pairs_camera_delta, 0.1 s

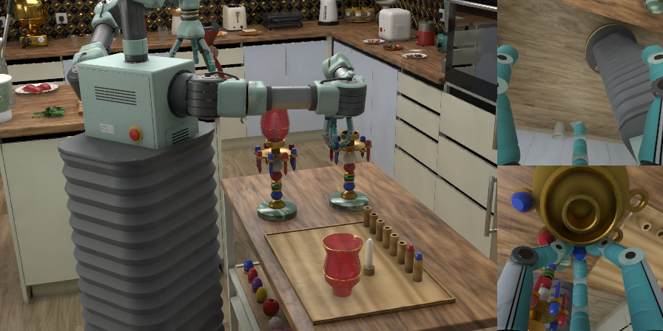R 276 -70 2074, 4 94 35, 11 34 -93, 18, tips 0 -17 147, 14 8 147, -15 9 147. L -185 -332 2193, 4 94 34, 83 16 -53, 142, tips 0 82 147, 71 -41 147, -71 -41 147. Base. Camera 883, -4 -94 -34

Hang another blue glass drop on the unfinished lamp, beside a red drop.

R: position x=+0 y=-18 z=-12 rotation rx=+0.0 ry=+0.4 rz=+0.2 grip=+6 thumb thumb_x=+0 thumb_y=-3 thumb_z=-1 index index_x=+2 index_y=+2 index_z=-1 middle middle_x=-2 middle_y=+2 middle_z=-1 | L: position x=+0 y=+0 z=+0 rotation rx=+0.0 ry=+0.0 rz=-0.1 | base forward=+0 left=+0 turn_left=+0.0
